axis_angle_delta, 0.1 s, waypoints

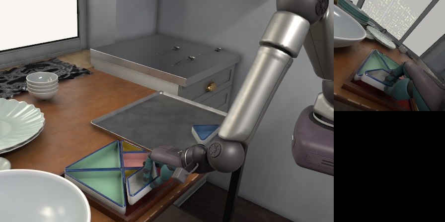R 454 363 894, 33 -7 -94, 90 -27 34, 0, tips 15 40 125, 25 53 126, 7 56 125, -10 43 56, -22 42 51. Base. Camera 166 1031 1435, 33 -84 -42, -91 -40 8

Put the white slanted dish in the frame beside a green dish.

position: 0.3 0.1 -1.8; rotation: 0.32 0.08 -0.94 0.6; thumb: 0.3 1.5 -0.5; index: -0.2 -0.8 -0.3; middle: -0.1 -0.9 -0.5; ring: 0.0 0.0 0.0; little: 0.1 0.0 0.0
base: 0.0 0.0 0.0
